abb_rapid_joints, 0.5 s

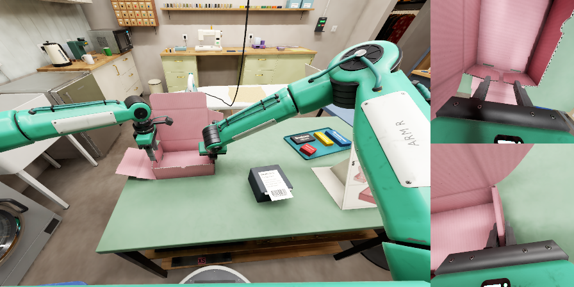R joints 113 9 -128 103 73 -51 98, 611 12 33, 47 5 -88, 9 -100 -1, 12. L joints 102 49 -104 104 96 -84 -29, 575 259 84, -1 2 -100, -99 -12 0, 53. Torso joints 525. Base. Head -1 41. Camera 137 0 523, 75 -1 -66, -1 -100 0
T_ROB_R: MoveAbsJ [113.3,8.7,-127.7,103.2,73.0,-51.4,97.5], vmax, fine, tool0;
T_ROB_R: g_MoveTo 12.2;
T_ROB_L: MoveAbsJ [101.6,49.3,-103.9,104.5,95.7,-84.1,-28.9], vmax, fine, tool0;
T_ROB_L: g_MoveTo 53.0;
Set_torso [524.6];
Set_base [0.0,0.0,0.0];
Set_head [-0.5,41.4];

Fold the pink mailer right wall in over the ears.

T_ROB_R: MoveAbsJ [113.0,8.3,-127.9,102.6,73.2,-51.6,97.2], vmax, fine, tool0;
T_ROB_R: g_MoveTo 5.7;
T_ROB_L: MoveAbsJ [101.0,49.1,-104.3,104.0,95.6,-83.7,-29.2], vmax, fine, tool0;
T_ROB_L: g_MoveTo 54.8;
Set_base [-0.1,0.1,0.0];
